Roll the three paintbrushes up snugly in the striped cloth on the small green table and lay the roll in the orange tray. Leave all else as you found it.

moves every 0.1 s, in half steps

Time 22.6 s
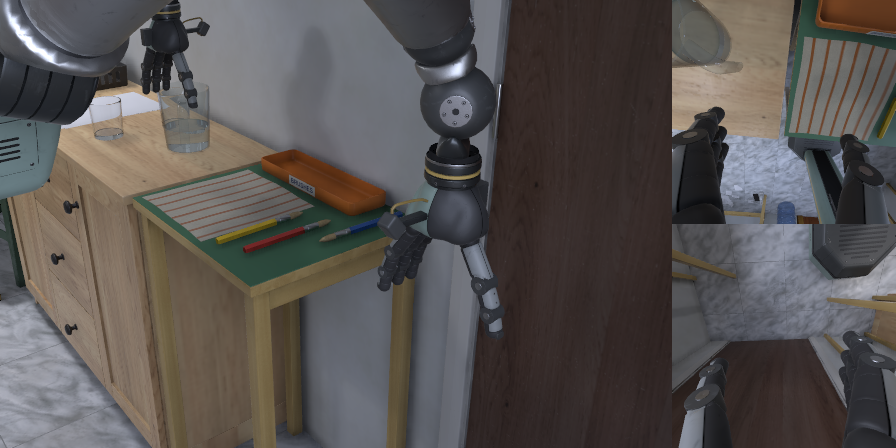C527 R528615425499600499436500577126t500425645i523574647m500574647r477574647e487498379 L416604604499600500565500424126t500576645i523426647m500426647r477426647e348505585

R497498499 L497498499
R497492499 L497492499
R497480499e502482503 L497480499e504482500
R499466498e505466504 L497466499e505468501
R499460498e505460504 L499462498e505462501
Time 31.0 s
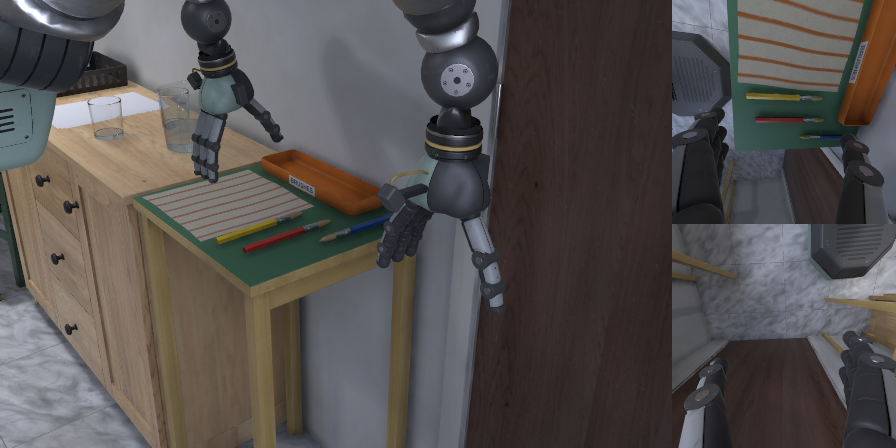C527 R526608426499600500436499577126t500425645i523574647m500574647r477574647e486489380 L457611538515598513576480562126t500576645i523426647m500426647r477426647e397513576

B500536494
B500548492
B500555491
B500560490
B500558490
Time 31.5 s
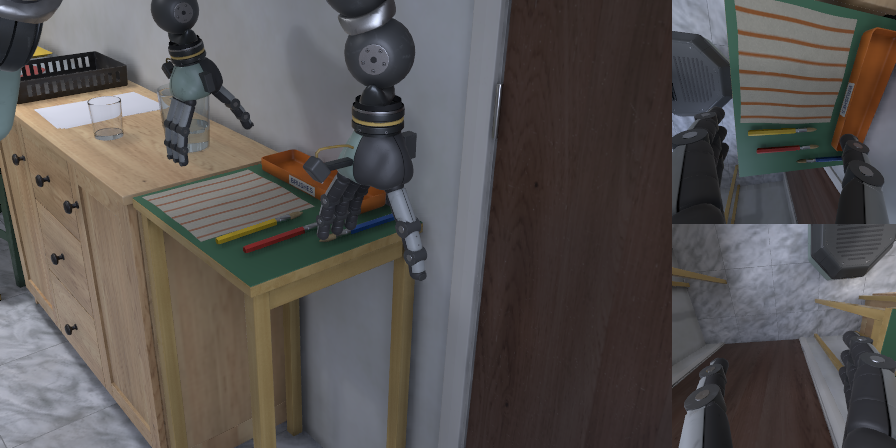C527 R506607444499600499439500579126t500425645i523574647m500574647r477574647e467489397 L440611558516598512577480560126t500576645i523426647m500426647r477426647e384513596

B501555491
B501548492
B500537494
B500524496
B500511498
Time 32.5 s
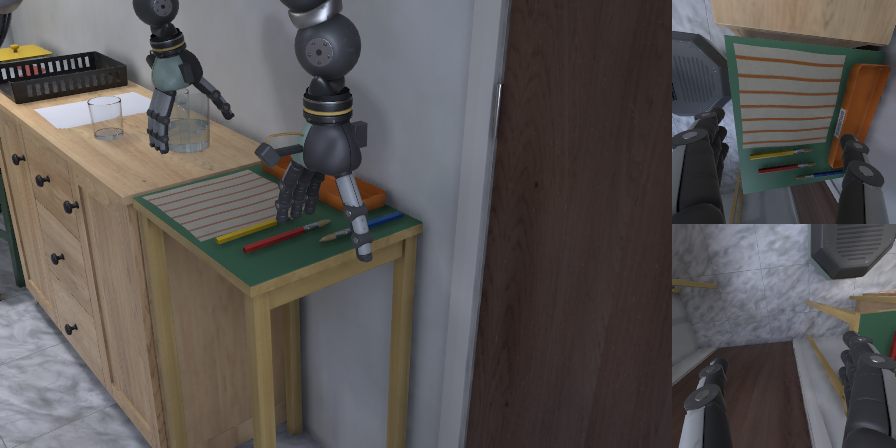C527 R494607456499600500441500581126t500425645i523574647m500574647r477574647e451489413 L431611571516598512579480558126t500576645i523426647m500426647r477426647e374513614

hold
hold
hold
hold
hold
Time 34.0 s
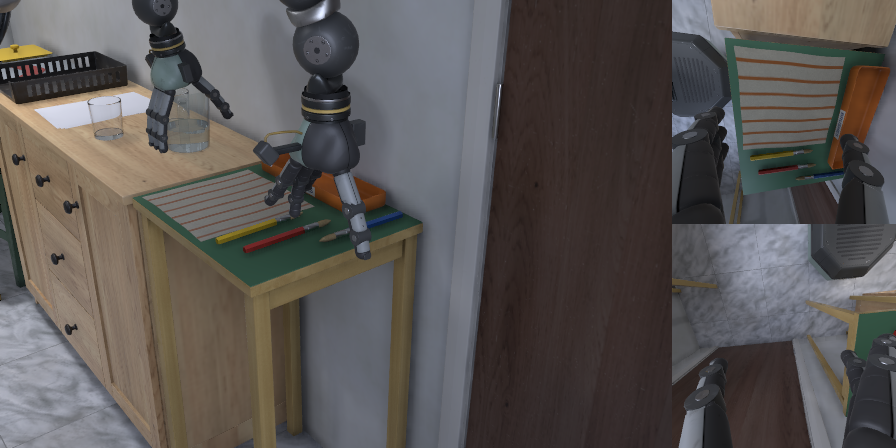C527 R494607456499600499441500580126t500424645i523599632m500574647r477599632e450489413 L430611572516598512579480558126t500576645i523426647m500426647r477426647e374512614

R498498497502502499500i500504496r500504496
R499498491502506499500i500503497r500503497
R502498487502508499500
R502498485504510500500
R502500480506512499500
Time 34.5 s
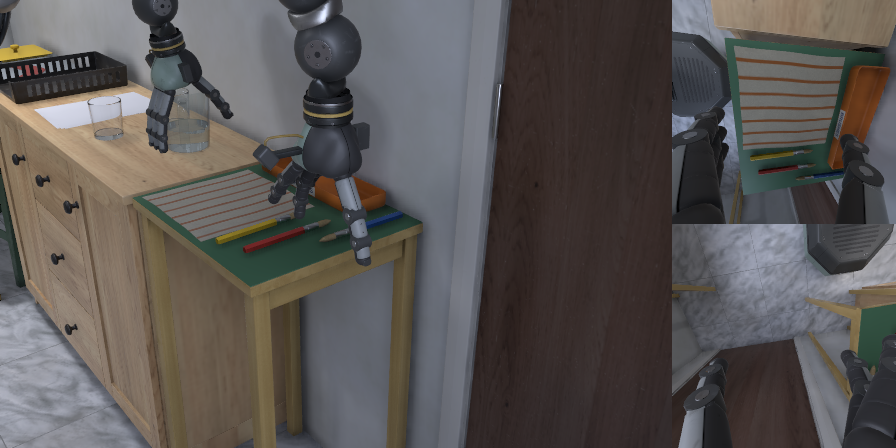C527 R495607453500600502446498584126t500424645i523602629m500574647r477602629e449491410 L430611572516598512579480558126t500576645i523426647m500426647r477426647e374512614

R503504477507514500500e492528463
R501506478509516499500
R499510479510518501500
R496514482511518503500e489540460
R493520485511518503500e489550455
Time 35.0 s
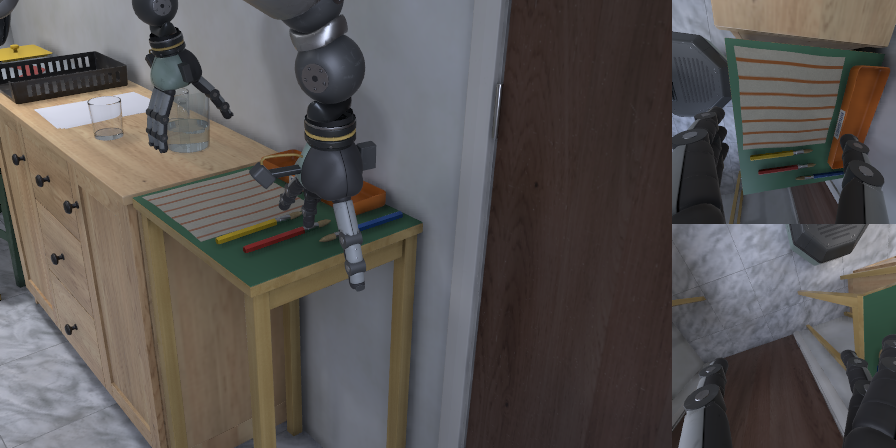C527 R495611448500599512461489591126t500424645i523602629m500574647r477602629e445499398 L430611572516598512579480558126t500576645i523426647m500426647r477426647e374512614

R492524491512518504500e489552460
R487530498515518505500e493560465
R485534509516518507500e495568468
R483538522515516510500e501574474
R480542533515512510500e505582481
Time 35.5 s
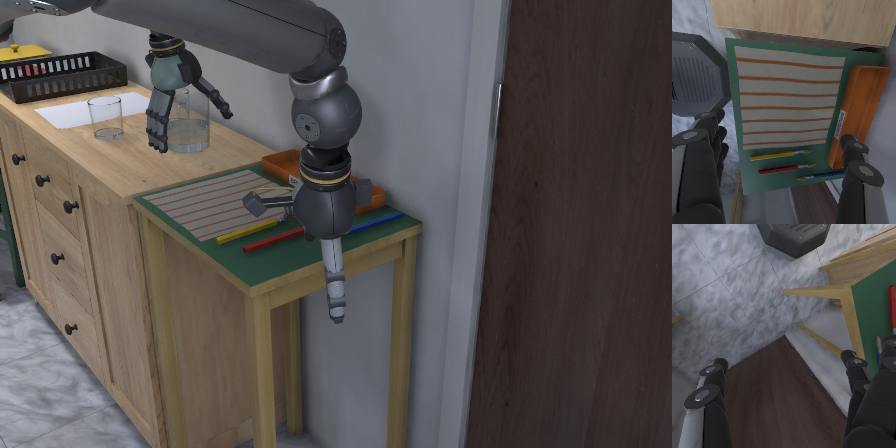C527 R492619450497597525476475594126t500424645i523602629m500574647r477602629e442516389 L430611572516598512579480558126t500576645i523426647m500426647r477426647e374513614

R479542546516510511500e508584486
R476542561516508511500e514584496
R475540574516504511500e522586513
R474534584514500512500
R472528597513496511500e534580533
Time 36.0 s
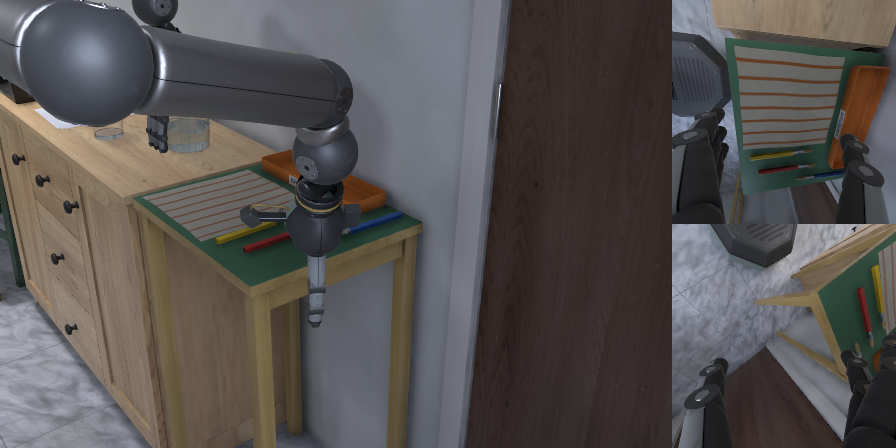C527 R486632470487590541485458589126t500424645i523602629m500574647r477602629e447538389 L430611572516598512579480558126t500576645i523426647m500426647r477426647e374513614

R468524601511492510500e536574544
R472512604510490508500e538562552
R468508606507488508500e546550564
R469500608505484504500e548536571
R468494606504482502500e546528575
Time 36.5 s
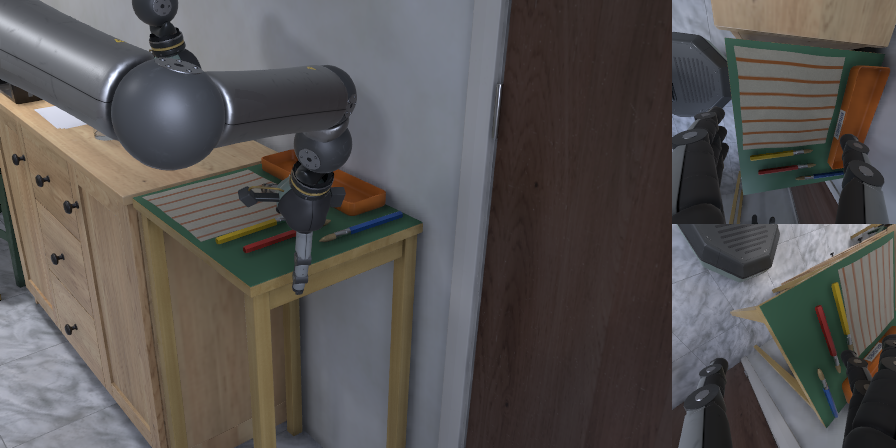C527 R479635497476586544479451584126t500424645i523602629m500574647r477602629e458553404 L430611572516598512579480558126t500576645i523426647m500426647r477426647e374513614

R469490596502482499500e541522576
R470486589499482498500e542510580
R474484581495482496500e541494583
R478482572493484492500e538490585
R480482564490484492500e530486580
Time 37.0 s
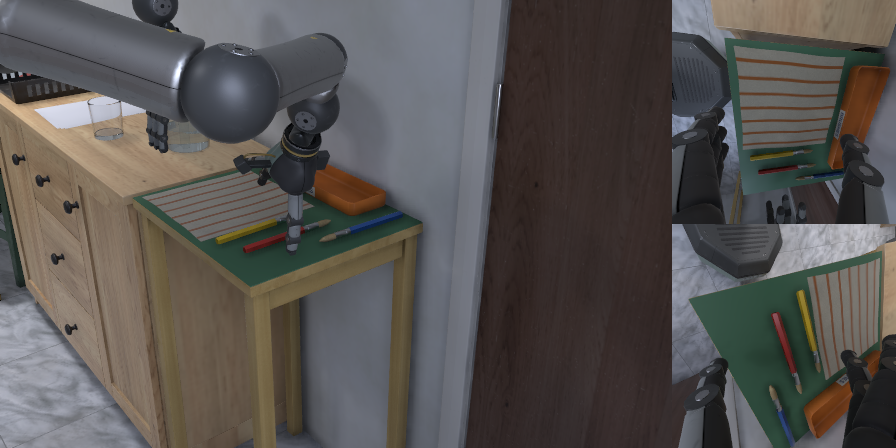C527 R472631522472589536462455581126t500424645i523602629m500574647r477602629e469554425 L430611572516598512579480558126t500576645i523426647m500426647r477426647e374512614

R485482552489484490500e527474575
R490480546490486487500e524468574
R493478539489488486500e517468567
R496478533489490486500e513466560
R499480526490490487500e509468553
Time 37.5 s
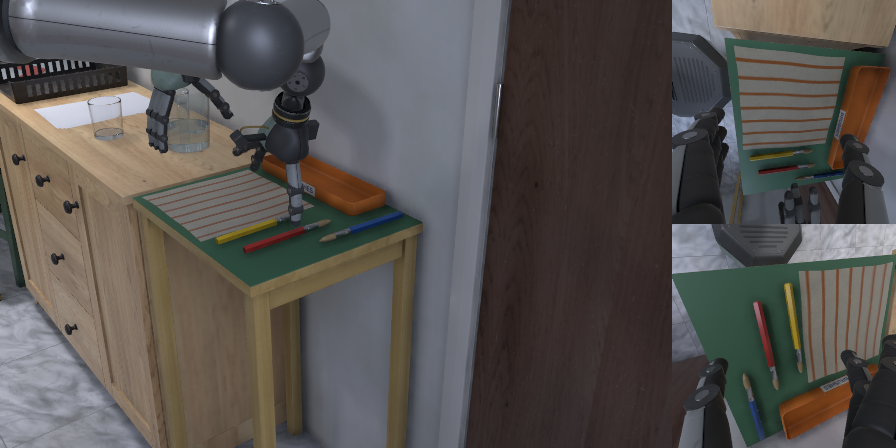C527 R471627532478594525449467579126t500424645i523602629m500574647r477602629e475545443 L430611572516598512579480558126t500576645i523426647m500426647r477426647e374512614

R502482522493492488500e508474551
R503482520493494488500e504472545
R503484512494494490500e505476539
R503486510495496491500e504478530
R501490506496498493500
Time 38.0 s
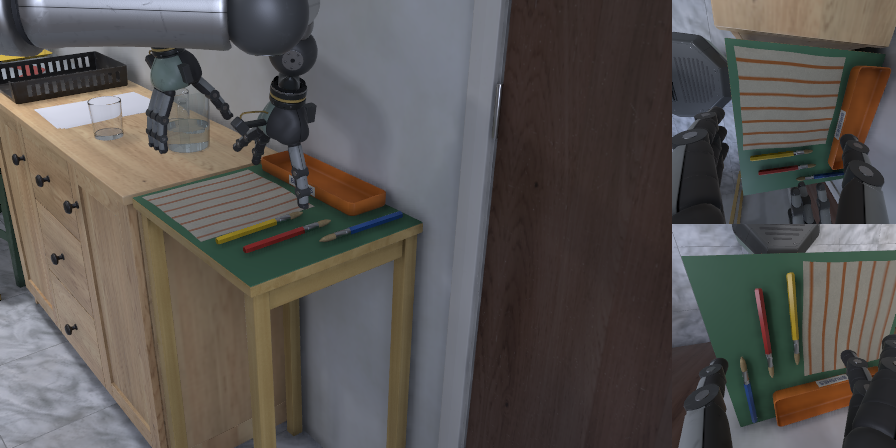C527 R473623537486598517441478578126t500424645i523602629m500574647r477602629e476538453 L430611572516598512579480558126t500576645i523426647m500426647r477426647e374513614

R500490504497498495500
hold
hold
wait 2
R496498500
R494496501
